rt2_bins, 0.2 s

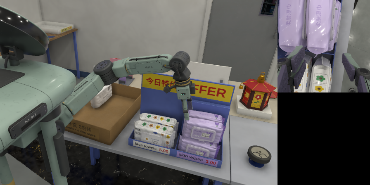R 529 -522 1010, 9 -23 -97, -99 -11 -7, 64. Base. Camera -355 -568 1570, 84 26 -48, 31 -95 3

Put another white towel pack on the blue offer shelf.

0 125 131 133 142 130 129 120 128 128 128
